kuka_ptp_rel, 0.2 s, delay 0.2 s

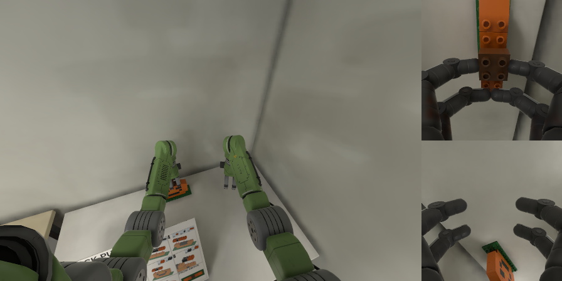R joints -19 24 35 40 138 121 -23, 594 -24 906, 1 -1 -100, -100 -1 -1, 54, tips 18 -35 135, 18 35 135, -18 35 135, -18 -35 136. L joints 8 15 29 55 137 123 -22, 572 265 861, 0 0 -100, 88 47 0, 26, tips 18 23 131, 18 -19 131, -18 -8 127, -18 7 127. Torso joints 775. Base. Camera 117 12 1626, 72 9 -69, 13 -99 0

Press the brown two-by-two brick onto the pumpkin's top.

R: PTP_REL {A1 0.00, A2 0.42, A3 -0.37, A4 -0.29, A5 0.14, A6 -0.25, A7 0.15}
R: GRIP(54.0)
L: PTP_REL {A1 0.04, A2 0.60, A3 -1.49, A4 -0.59, A5 1.25, A6 -2.16, A7 1.21}
L: GRIP(11.0)
